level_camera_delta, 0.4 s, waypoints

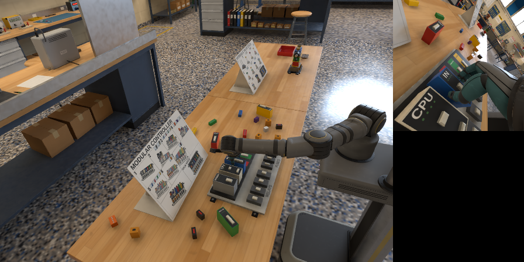R 119 811 840, 1 100 1, 46 -1 89, 26, tips 12 20 104, 17 59 105, 3 59 105. Base. Camera 889, -4 60 80, 100 7 0

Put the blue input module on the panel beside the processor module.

R500504500499500499486t502522492i500486496m500492498 B499500500
